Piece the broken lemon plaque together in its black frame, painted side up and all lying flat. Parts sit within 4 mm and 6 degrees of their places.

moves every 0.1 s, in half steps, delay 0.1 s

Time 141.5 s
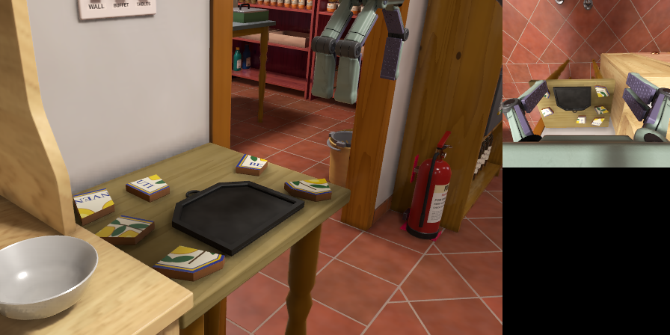C524 R533528377500600500437500422120e600501427

hold
B504501499
B516502497
B531504494
B545507492
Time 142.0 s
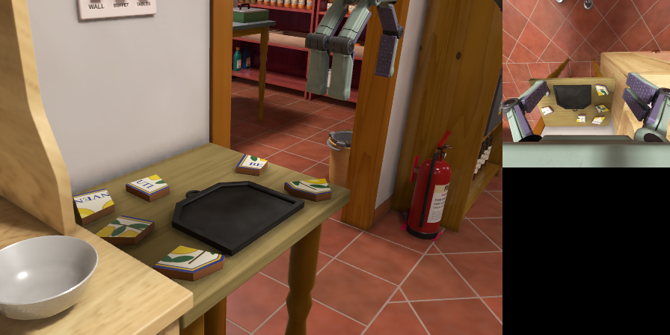C524 R530528380500600500437500423120e599501428

B554508491
B557508490
B556508490
B549507491
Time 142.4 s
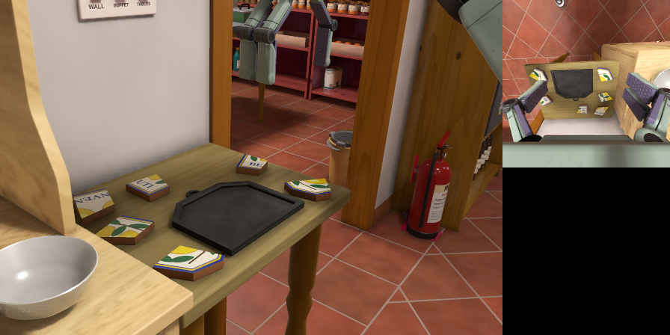C524 R512528396500600500434500425120e583501441

B536505493
B521503496
hold
hold
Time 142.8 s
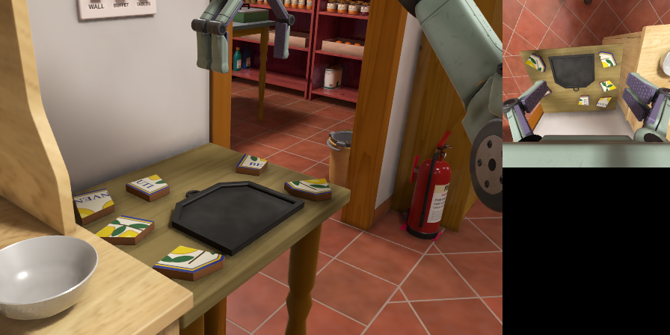C524 R501528406500600500433500426120e572502451

hold
hold
hold
hold
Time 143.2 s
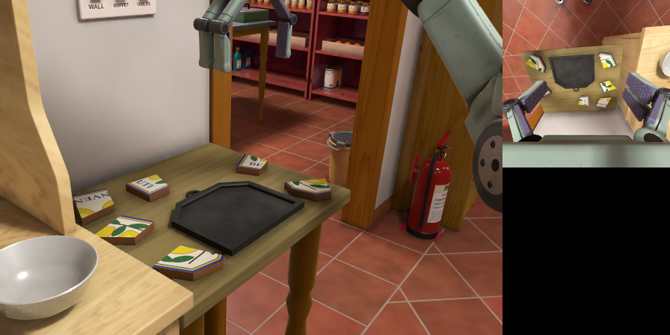C524 R502528405500600500433500426120e572501451

R495510496500496500460
R490526493500492500460
R481548487500486500460
R475568479500480500460
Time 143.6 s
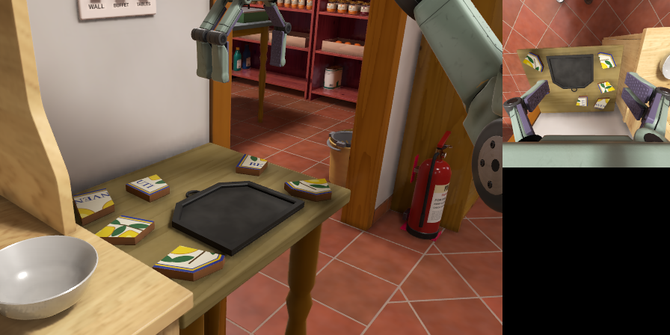C524 R500532404500600500436500423113e571503452

R468588476500476500461
R464604474500472500500
R463614473500472500500e455552510
R462618471498472501500e459552508
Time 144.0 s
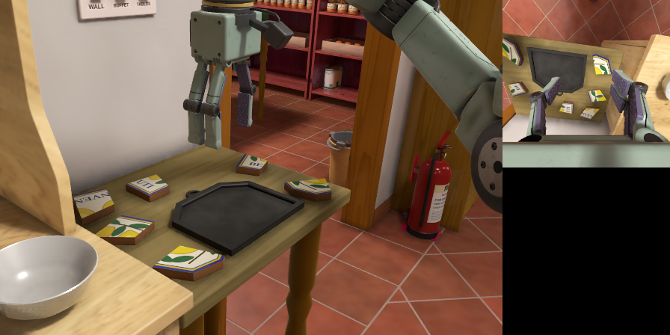C524 R493552399501600500451501413079e562512454

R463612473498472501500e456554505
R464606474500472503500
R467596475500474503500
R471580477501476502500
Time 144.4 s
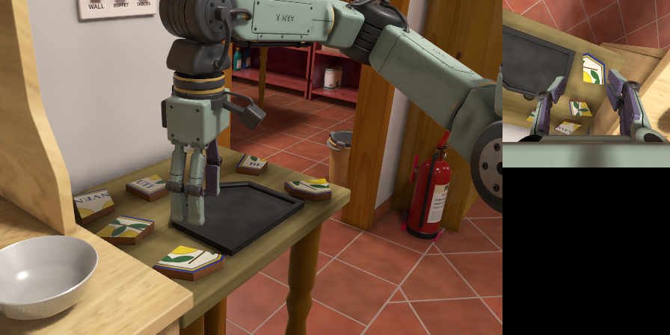C524 R485576394500600500470500404071e552523455

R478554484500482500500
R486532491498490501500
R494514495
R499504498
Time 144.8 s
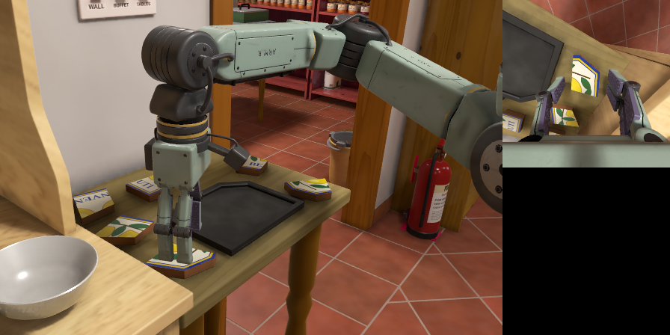C524 R481586390500600500481500402071e546530454

hold
hold
R494500502
R486500505
R477500509
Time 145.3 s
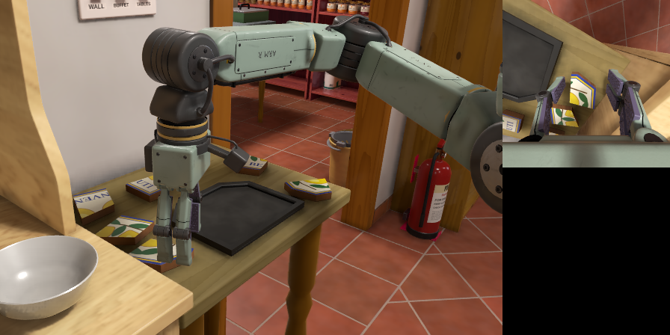C524 R481586391500600500481500402071e545530454

R469502512
R467504512
R465504510
R474504509
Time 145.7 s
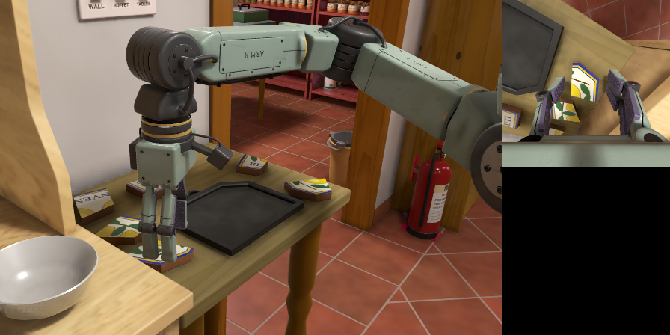C524 R475587393500600499481499402071e543531452

R483502507
hold
R496500501
hold
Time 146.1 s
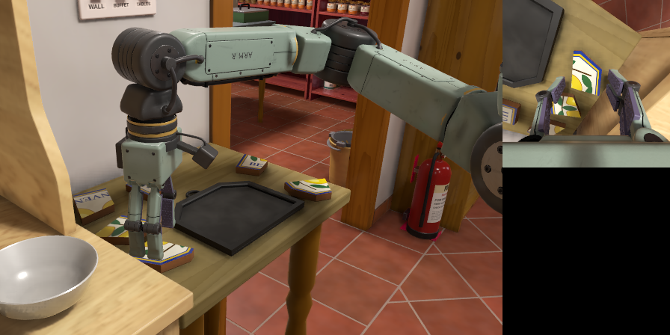C524 R471587394500600499481500402071e541531451

hold
R500510500
R500518500
R500524500
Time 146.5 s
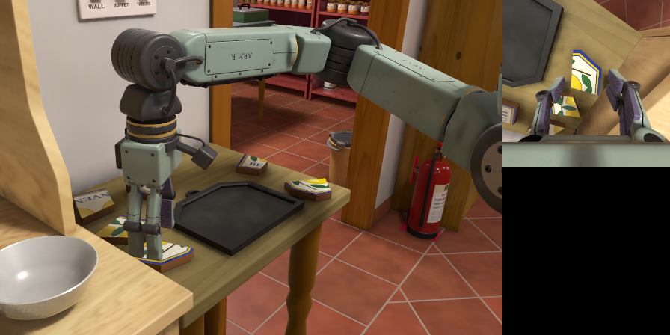C524 R471589394500600500481500402071e541532452

R500524500
R500520500
R500512500500502500460
R500506500500502500460
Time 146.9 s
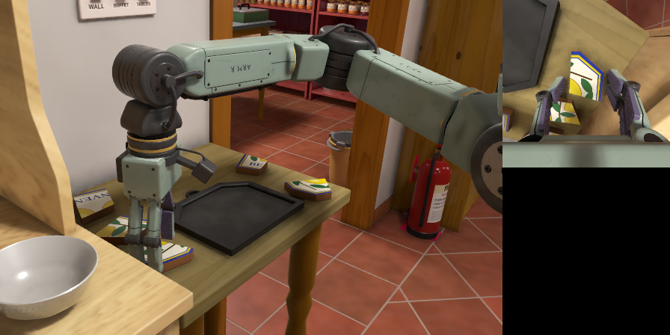C524 R471593394500600500481500402071e541534452

R500502500500500500460
R500500500500500500460
R502500499500500500460
R502500499500500500490
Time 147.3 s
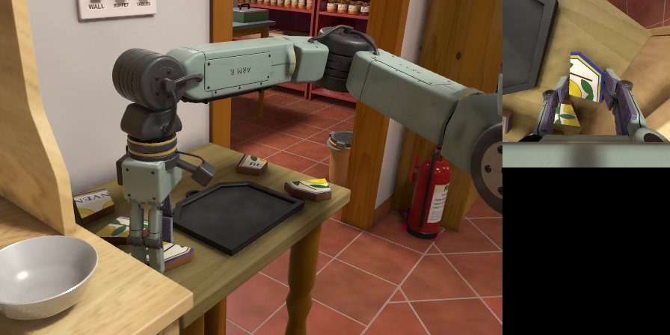C524 R471594394500600500480500402057e541534452

R500500500500500500490
R500500500500500500490
R500498500
R500492500
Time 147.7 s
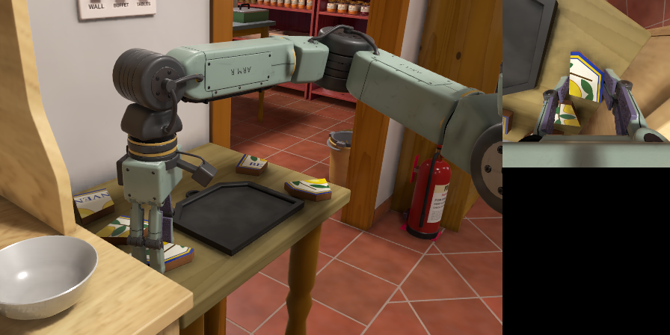C524 R471594394500600500480500402056e541534452

R501482502
R501472504500506500500
R504464509500516500500
R511464519500538500500
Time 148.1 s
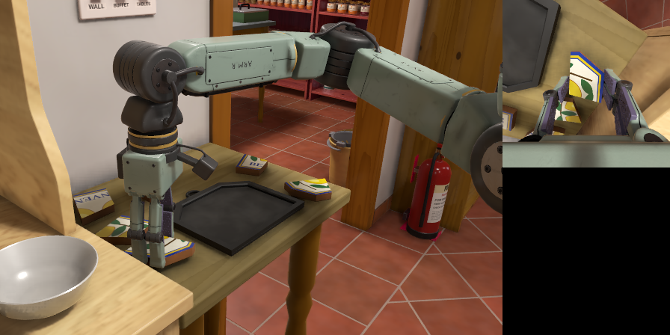C524 R471590395500600500479500402056e541533452

R517472530500560500500
R521486539500578500500
R526496546500588500500
R528500549502596499500
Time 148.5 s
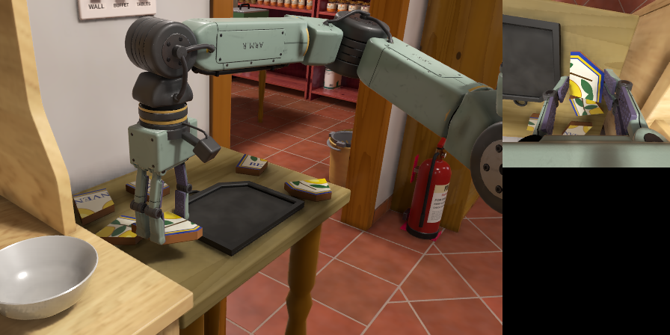C524 R474584400499600500442499418056e547528454

R528498549499596498500
R527498547499596498500
R528500549500598500500
R528500549500598500500
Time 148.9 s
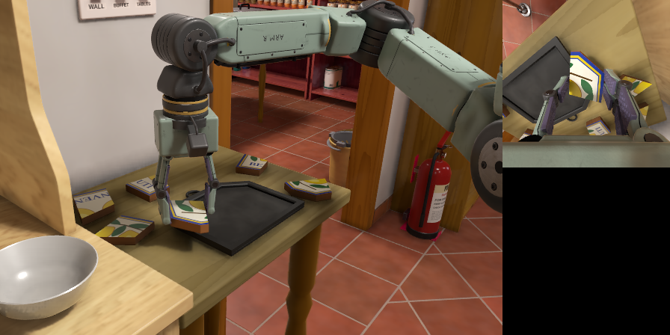C524 R480584411500600500403500476056e558524457

R528500549500598500500
R527500547500596500500
R527500547502596499500e544500510
R529500550500600500500e544508510
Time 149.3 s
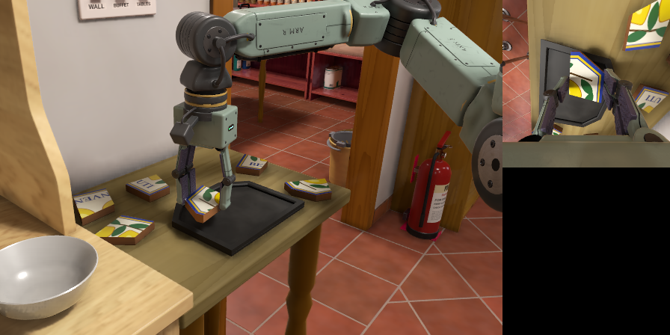C524 R487584422500600500416500554056e571519459

R529500550500600500500e546496506
R528498549500596500500e546486501
R527498547500596500500e539508506
R527502550500598500500e539510506
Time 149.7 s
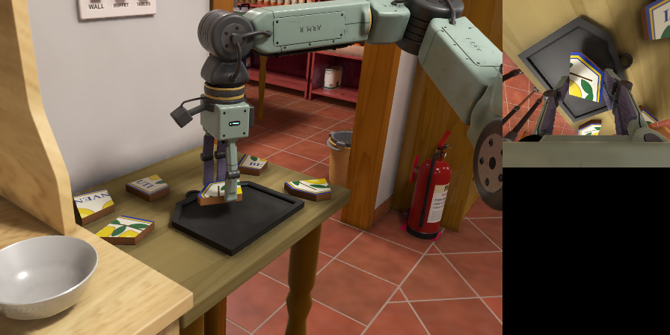C524 R493584431500600500465500594056e579518460

R527506550500598500500
R526508543502588499500
R523508538502578499500e530500500
R517506530500560500500e522522506
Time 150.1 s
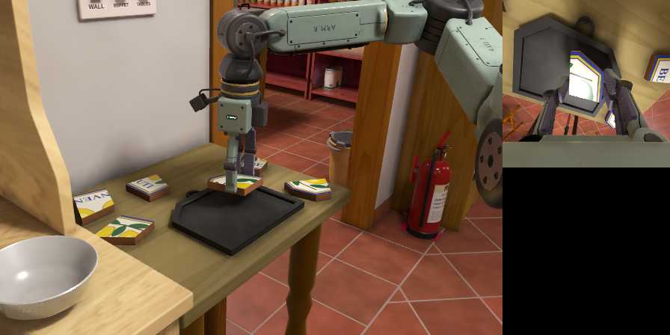C524 R499586441500600500533500594056e587518460

R511506519500538500500e515522507
R504502509500518500500
hold
R500500500
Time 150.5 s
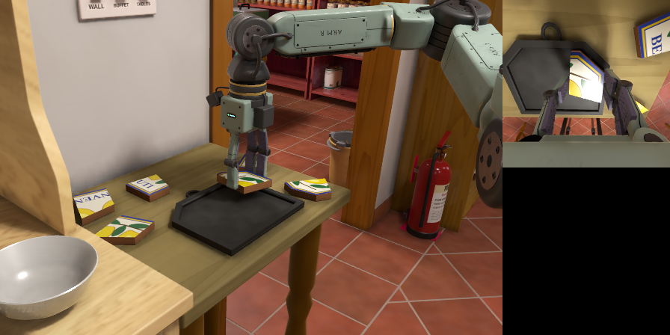C524 R501587446500600500561500579056e590521461

hold
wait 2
R502502499
R502508499500502500500
R502512499
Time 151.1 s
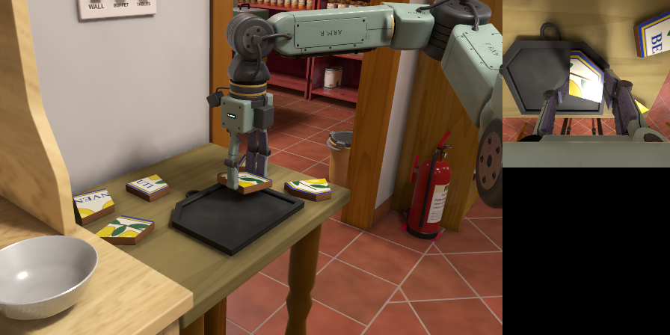C524 R501587446500600500561500579056e590521461

R502514499
R500514500
R500514500
R500512503
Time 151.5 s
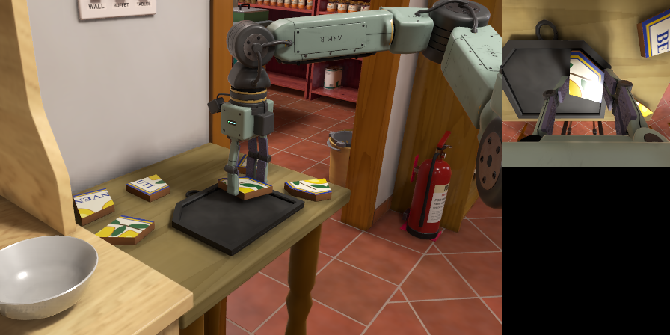C524 R502590446500600500562500579056e590522461

R501508504
R500504503
hold
hold
R500502500500500500510
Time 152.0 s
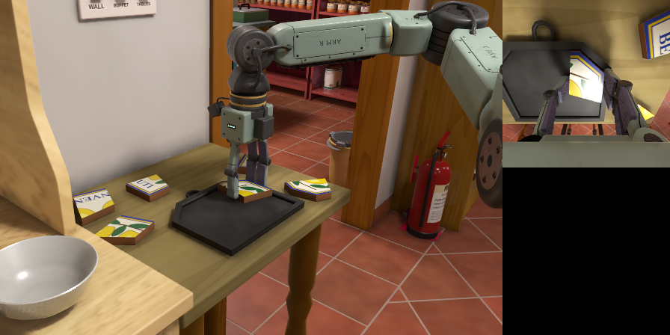C524 R502592446500600500562500579056e590523462

R500502500500500500508
hold
R500500500
R500496500
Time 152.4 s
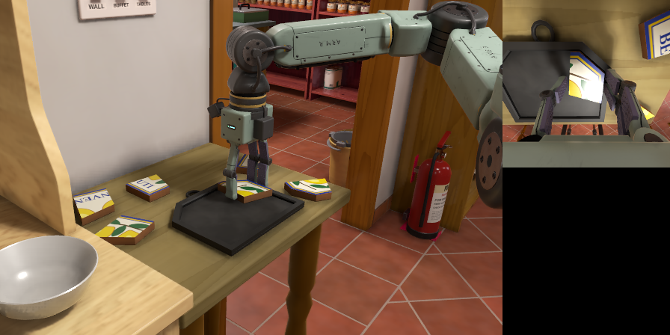C524 R502592446500600500562500579065e590523462

R500488500
R504480502500496500500
R512474503500490500500
R530476508500476500510
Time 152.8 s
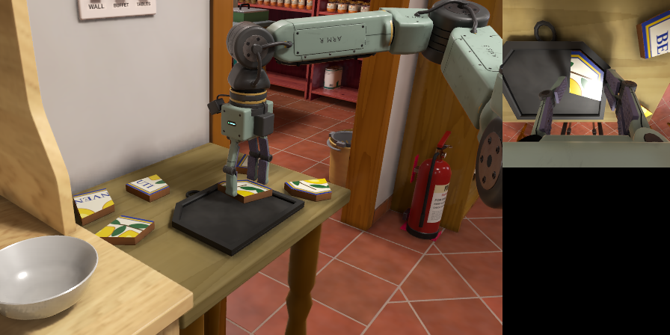C524 R502590446500600500561500579065e591522461

R554480510500456500500
R578490515500438500500
R590500518500426500500
R596506519499422498500
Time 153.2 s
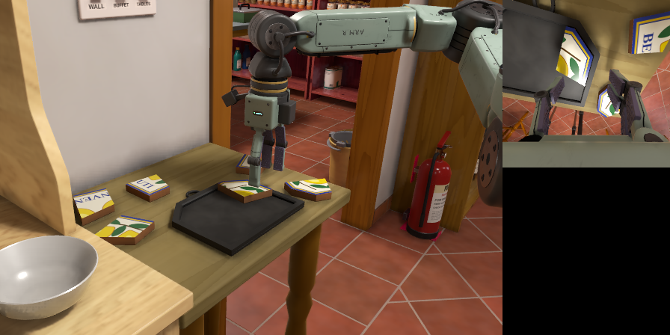C524 R513585448500600501535500594075e602523460

R590510518499424498500
R573510516499438498500
R553508511499456498500
R531504505499474498500
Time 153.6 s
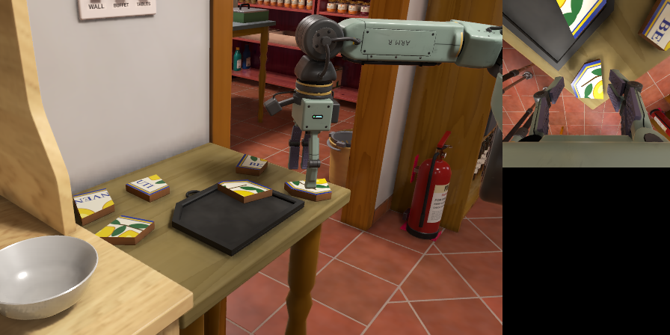C524 R531587452499600500482500598075e622530456

hold
R503500500502498499500
hold
hold
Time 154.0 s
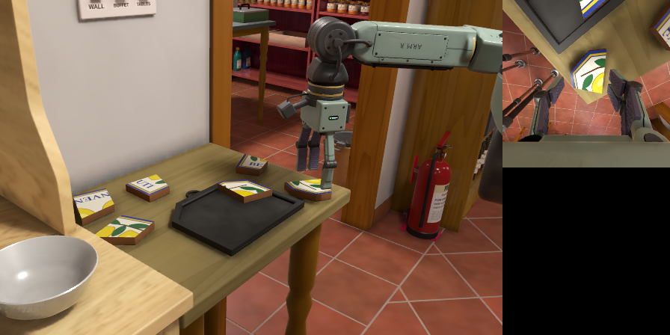C524 R535588452500600500471500596075e626531454

R500508503
R500518503
R500522500
R502522499
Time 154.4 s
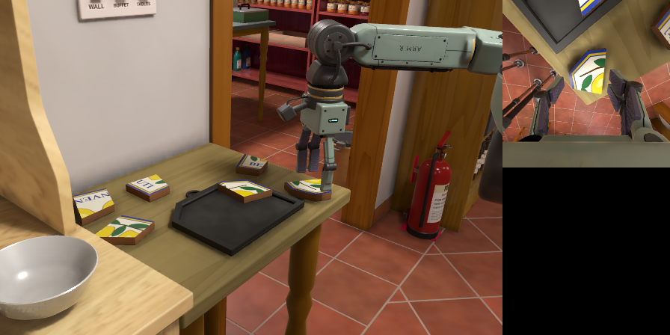C524 R535589453500600500471500596075e626532455

R500518500
R498512501500500500460
R500506500500500500460
R500502500500500500460
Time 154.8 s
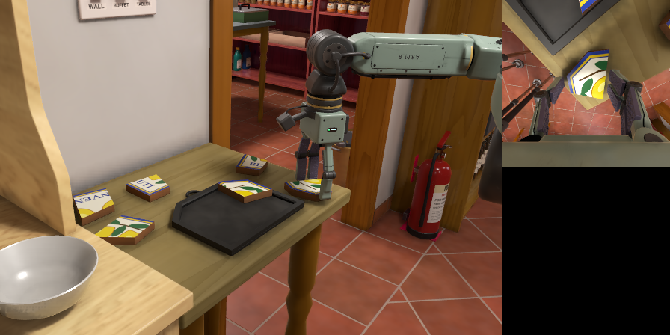C524 R535593453500600500471500596074e626534455

R500500500500500500460
R500500500500500500460
R500500500500500500490
R500500500500500500490
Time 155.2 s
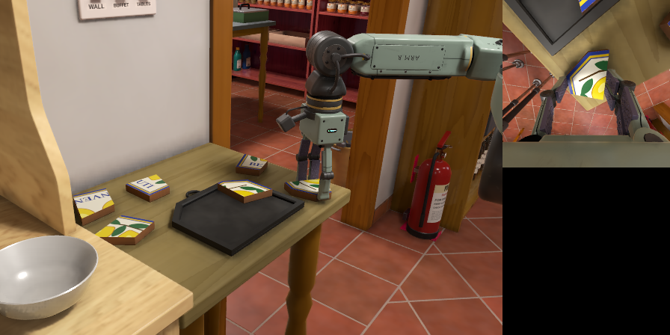C524 R535593453500600500471500596062e626534455

R500500500500500500490
hold
R500492500
R499482498
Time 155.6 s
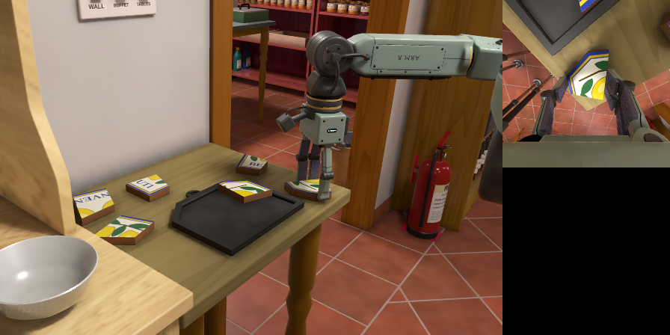C524 R535593453500600500471500596062e626534455

R494470495500504500500
R483466490500510500500
R462466478500524500500
R440472465500536500500
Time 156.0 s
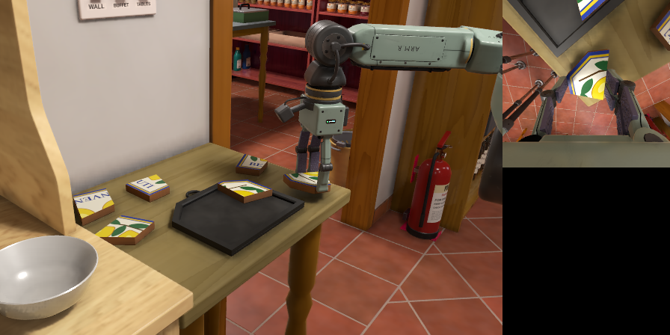C524 R534588452500600500474500597062e624531455

R420484452500546500500
R411496446498552501500
R403500442498558501500
R403500442501558502500e387476508
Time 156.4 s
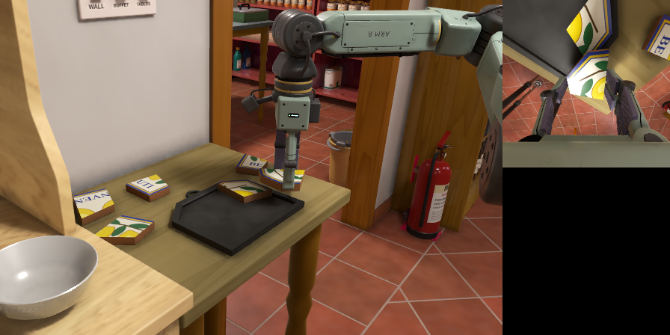C524 R518584443501600500506500600062e606523459

R399502440501560502500
R404506444501558502500
R412506448500554503500
R421506453500546503500e412520495
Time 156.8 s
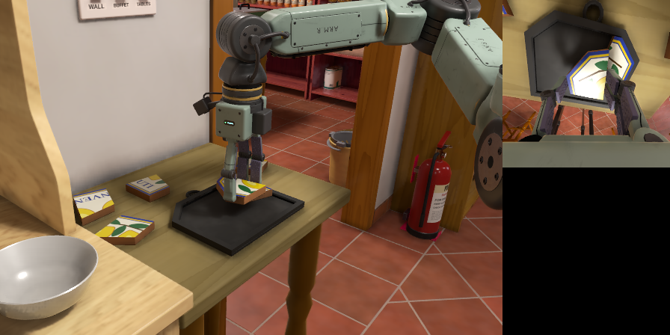C524 R497585430501600500548499588062e582518460

R444506467500534503500e434532498
R462508478500524500500
R483502490500512500500
hold
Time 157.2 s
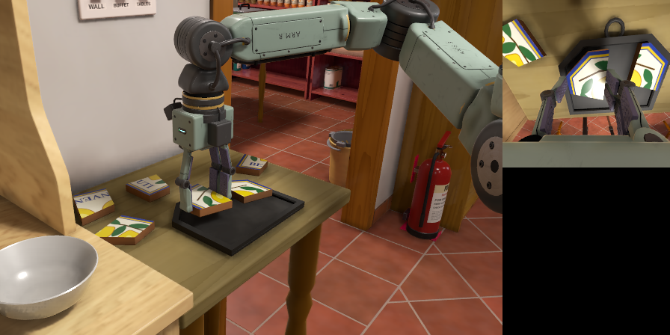C524 R484587423501600500569500572062e567521459

hold
R501500502
hold
hold
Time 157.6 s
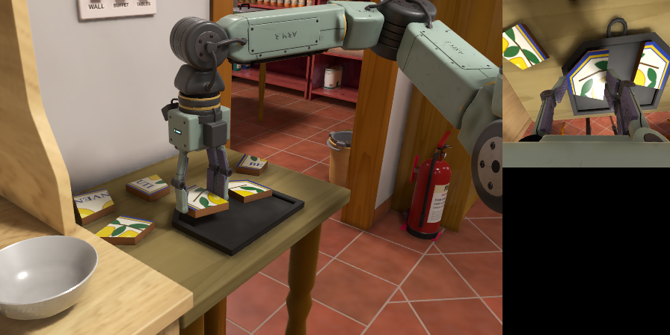C524 R483587423500600500570500571062e566521459

R500504500
R500508500
R500512500
R500514500
R500516500
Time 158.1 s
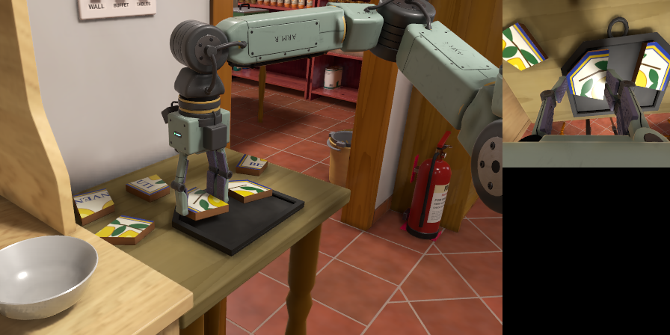C524 R483588423500600500570500571062e566522459

R500514500
R497510500
R497508500
R497504500
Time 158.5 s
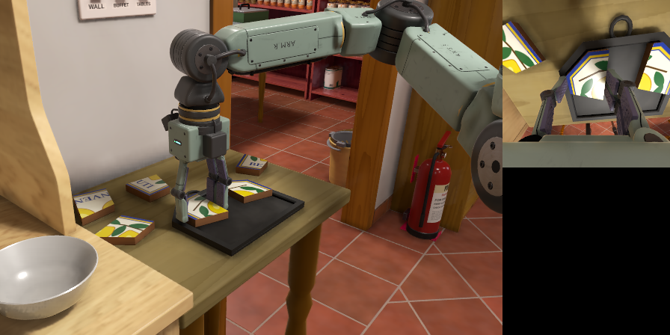C524 R483591423500600500570500571062e565523459

hold
hold
R500502500500500500510
R500502500500500500508
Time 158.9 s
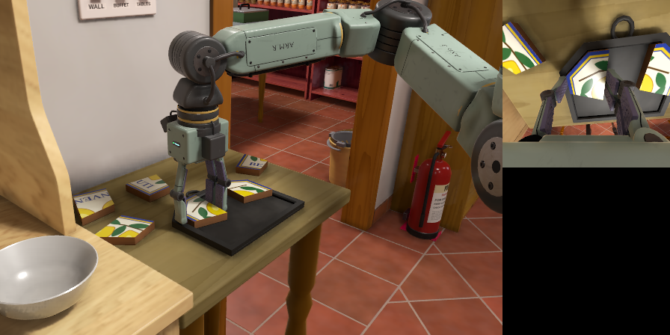C524 R483592423500600500570500571062e565523459

hold
R500500500
R500498500
R500492500
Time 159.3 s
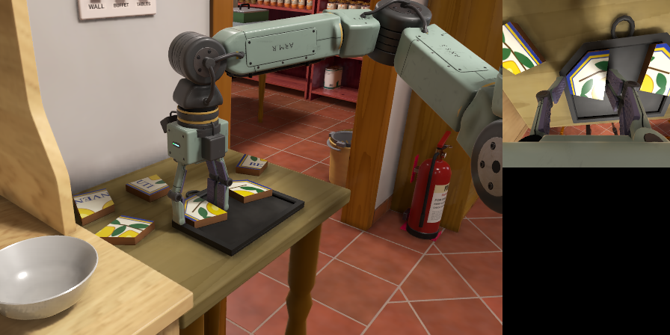C524 R483592422500600500570500571070e565523459

R498486501
R493478498500496500500
R484474492500492500507
R465478483500482500500
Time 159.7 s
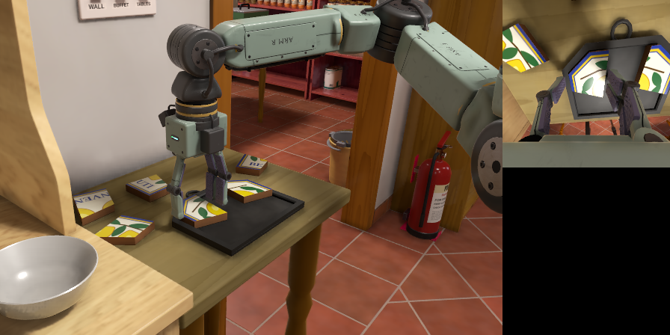C524 R482588422500600500569500573070e565522459

R445486476500472500500
R429496468500464500500
R421504463501460502500
R421508463501458502500
